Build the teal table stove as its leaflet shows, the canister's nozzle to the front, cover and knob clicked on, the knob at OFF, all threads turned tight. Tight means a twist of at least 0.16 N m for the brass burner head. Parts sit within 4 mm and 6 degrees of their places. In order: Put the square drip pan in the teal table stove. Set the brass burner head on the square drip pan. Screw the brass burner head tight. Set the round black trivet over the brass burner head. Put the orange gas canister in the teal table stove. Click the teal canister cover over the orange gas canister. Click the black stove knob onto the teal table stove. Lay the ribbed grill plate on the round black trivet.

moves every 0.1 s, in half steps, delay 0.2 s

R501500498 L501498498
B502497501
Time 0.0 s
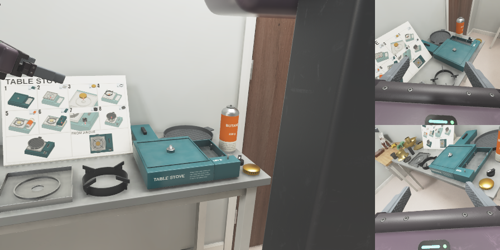C519 R565566431412537532544532584110e658479371 L415535425549539578578519441110e402436356

B506490504
B511481507
R508500502 B516472510
B522464514
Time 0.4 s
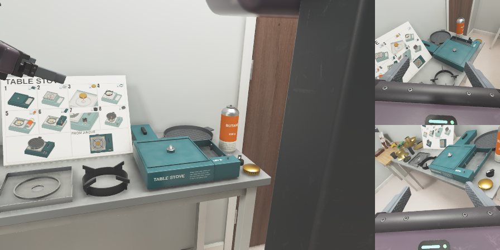C519 R567565434412537531543532584110e661479376 L417535426549539578579519442110e406436358

B526457517
B530451519
B532447520
B534444521
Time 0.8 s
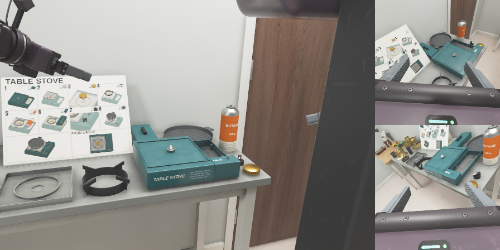C519 R582566452411537526538532587110e676479396 L433535436544540581582519446110e422436365

B534444521
B534445521
B532447520
B529450519
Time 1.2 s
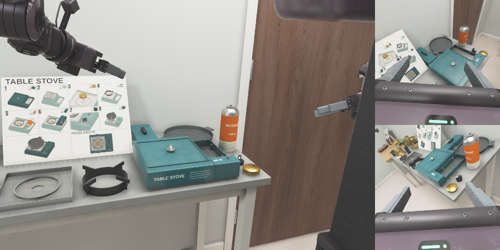C519 R595566471409537520533532589110e694479423 L448535446539540583585519451110e443436376

B526456517
B523463514
B518471511
B512479508
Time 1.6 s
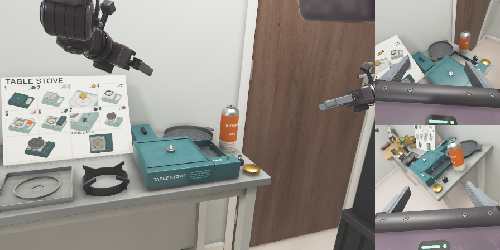C519 R608566491408536515528533590110e708479446 L462535458534540585588519456110e459436386

B506488505
hold
hold
hold
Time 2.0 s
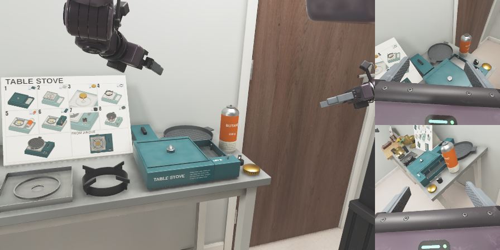C519 R610566495408536514527533591110e712479454 L464535460533540585588519457110e464436389

hold
hold
hold
hold
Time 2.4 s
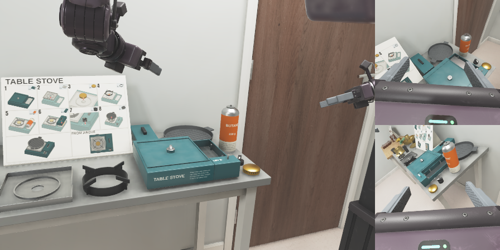C519 R609566494408537514527532591110e712479453 L463535459533539586588519457110e464436389

hold
hold
hold
R501502499 L501502499
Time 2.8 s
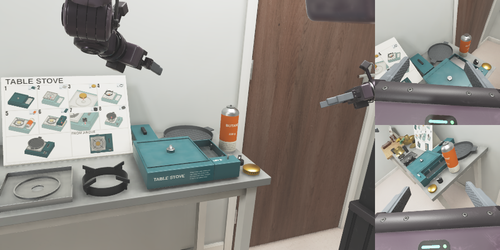C519 R610566494408537514527532591110e712479453 L464535459533540586588519457110e464436389

R503512500e500514500 L503510500e500512500
R503526500e500526500 L503524500e500526500
R501538499e499540499 L501536499e499538499
R501548499e497550495 L501548499e498548496
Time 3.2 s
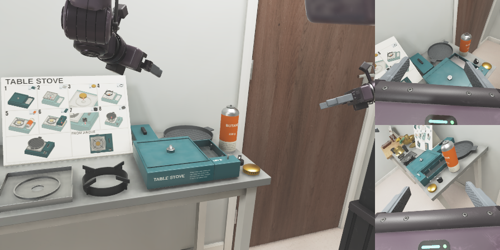C519 R610570494408537514527532591110e712482453 L464539459533540586588519457110e464439389

R501544499e499546499 L503544497e499546499
R501540499e500542500 L501540499e500542500
R501540499e500540500 L501538499e500540500
R501540499e500540500 L501538499e500540500
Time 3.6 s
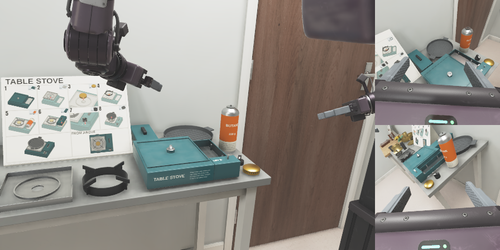C519 R610579494408537514527532591110e711492453 L464548459533540586588519457110e464449389

R501536499e500538500 L501536499e500538500
R501536499e500538500 L501534499e500538500
R501536499e500538500 L503536497e500538500
R501536499e500538500 L503536497e500538500
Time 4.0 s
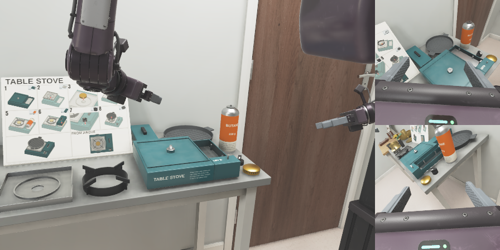C519 R610587494408537514527532591110e711501453 L464557459534539586588519457110e464458389

R503536497e500538500 L501536499e500538500
R503532497e501534501 L501530499e501534501
R501522499e503524505 L501520499e503524505
R503510500 L503508500
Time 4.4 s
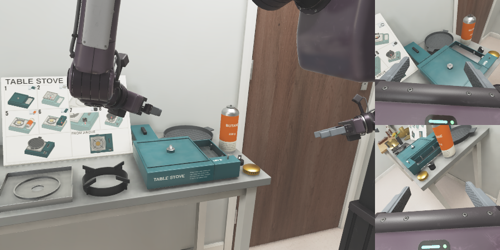C519 R610595494408537514527532591110e711509453 L464565459534539586588519457110e464466389

R503502500
hold
hold
hold
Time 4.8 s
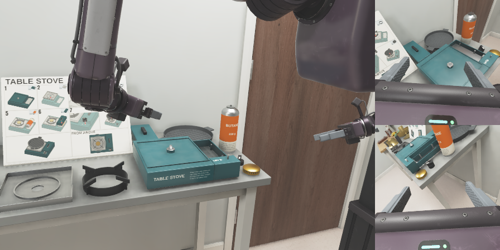C519 R610597494408537514527532591110e712510453 L464566459533540586588519457110e464467389

R492496506487504499486 L488496492500488497460
R482490514472510499500 L471492485497474495460
R470486522457514497500 L456494480495460490460
R462486525446518495500 L446498473494450489500
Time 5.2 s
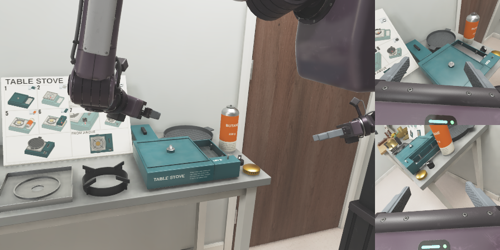C519 R607596496409538513530541586105e711511453 L461565458526540588592516465110e464466389

R455486529439522494500 L436506467494442486460
R452490532436522494500 L428514463492438485460
R449492533433522494500 L430520461492436485460
R449492533430524494500 L431526460492434485469
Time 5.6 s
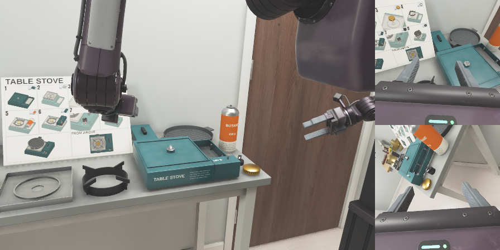C519 R598593502412547508543572554096e708519455 L447567451493544590600505506057e465464388

R449492533430524494500 L432532459492434485500
R449494533432522493500 L435534458492434485500
R449496533433522494500 L438538458492434485500
R449498533433524494500 L441542458492434485500
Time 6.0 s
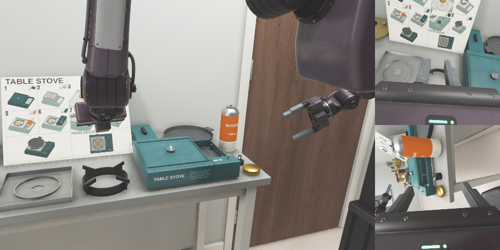C519 R586592510415553496553585503096e697533462 L431573442457552574585495553026e466463386

R449500530432524493500 L445544459492434485500
R448498531430524494500 L448546456491434484500
R448500531432524495500 L451548459491434484500
R449502533433522494500 L454550459489434485500
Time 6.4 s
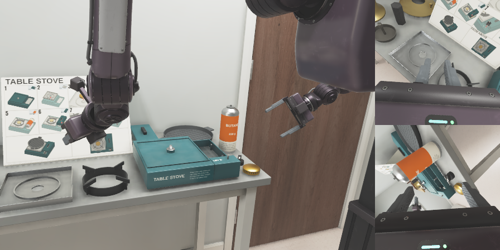C519 R574592517416551484552570451096e681543473 L418584433434562543548491587026e466465383

R449504533433522494500 L458550460489434485500
R449504533433524494500 L462550461492436485500
R453508528439520494500 L470548468492442485500
R460508524449518494500e436488542 L479542473492450488500
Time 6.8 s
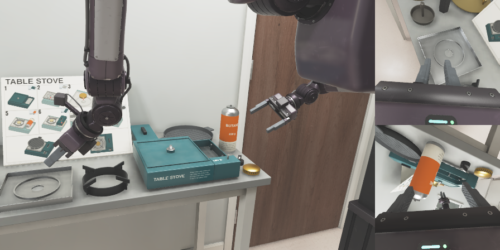C519 R562593525414544474542532415096e663545483 L408595425430571505501494600026e464478380

R473506519460514497500e452486532 L489532479495460490500
R484506515473510497500 L495524485497472492500
R492502506487506499500 L500510492498486496500
L503502497499496499500
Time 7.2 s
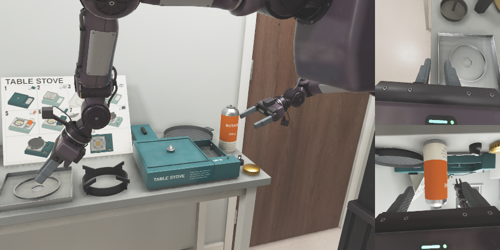C519 R555595529413538470533502406096e652543490 L404603420438576482471499596026e463493382

R504498498500500500500
R504498498
hold
hold
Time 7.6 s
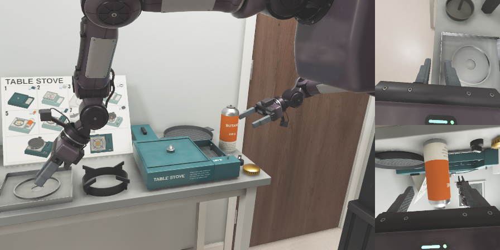C519 R554595529412538470532500405096e651543490 L404604420439577480469500595026e463494382

R504498498
R505498497 L504496498
hold
hold
L503498497
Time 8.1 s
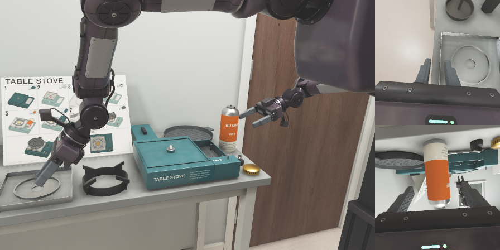C519 R555595529412538470532500405096e651543490 L404603420439577480469500595026e463494382

hold
L494512500
L479540503
L473556503
L477554501
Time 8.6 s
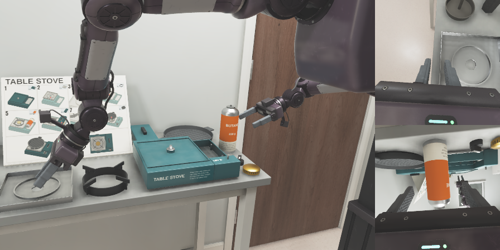C519 R555595529412538470532500405096e651543490 L402608420439577480469500595026e463499383

L483546501
L490538499
L497526497501500501474
L500512497
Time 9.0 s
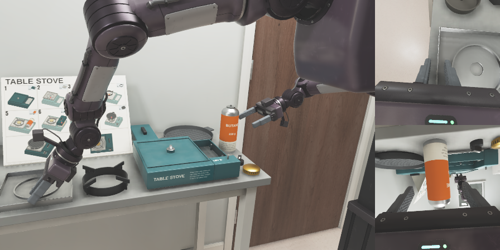C519 R555595529412538470532500405096e651543490 L398620421439577480469500595026e464509386

hold
hold
hold
hold
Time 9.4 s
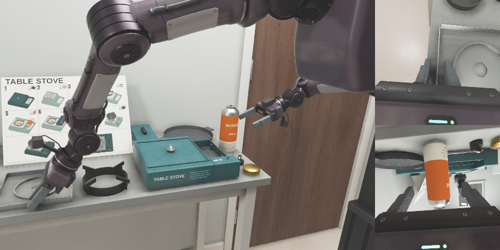C519 R555595529412538470532500405096e651543490 L397621421439577480469500595013e465510386

hold
hold
hold
L507472495500506500500
L514446491500514500500
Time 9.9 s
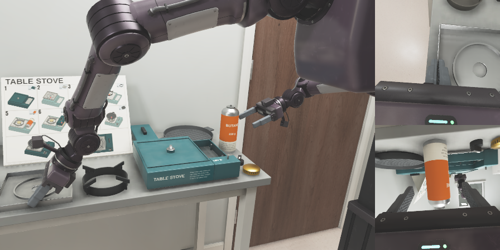C519 R555595529412538470532500405096e651543490 L397621421439577480469500595002e465510386

L521426489501524501500
L533422487501532501500
L545422492501536501500
L552430501501536501500
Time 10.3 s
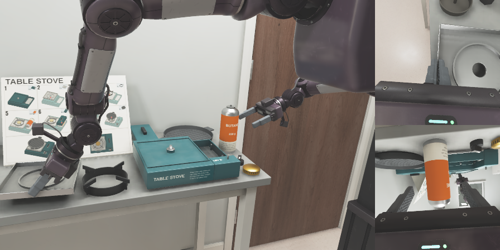C519 R555595529412538470532500405096e651543490 L402608418436577491486501599002e463491381

L559438509501536501500
L566446519501536501500
L571454529503536500500
L572464537503536500500
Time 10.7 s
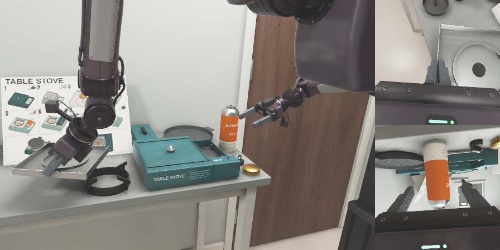C519 R555595529412538470532500405096e651543490 L414594420436576508514501599002e465470381

L575474542501536501500
L574482550501536501500
L571490553503536500500
L570494557503536500500
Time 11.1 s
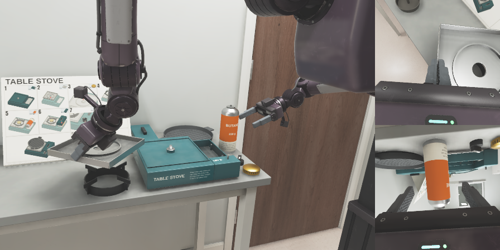C519 R555595529412538470532500405096e651543490 L432589431442576528544501590002e467462383

L569500561501536499500
L566504564501536499500
L563508564503536500500
L559510566503536500500
